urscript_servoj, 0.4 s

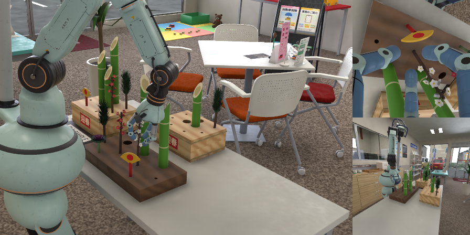R joints 48 25 125 11 46 -142, 224 -228 213, -15 28 -95, 10 96 27, 33, tips 0 -25 147, 21 12 146, -21 12 146. Torso joints 317. Base. Camera -543 -1326 862, 59 71 -39, 78 -63 4
servoj([0.8417, 0.4312, 2.1735, 0.1854, 0.8103, -2.4861])
rq_move(197)
set_thumb([0.000, -0.025, 0.147])
set_index([0.021, 0.012, 0.146])
set_middle([-0.021, 0.012, 0.146])
set_torso([0.317])
set_base([0.000, 0.000, 0.0000])

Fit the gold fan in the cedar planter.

servoj([0.7846, 0.4257, 2.3124, 0.1714, 0.5663, -2.5811])
rq_move(196)
set_index([0.022, 0.013, 0.147])
set_middle([-0.021, 0.012, 0.147])
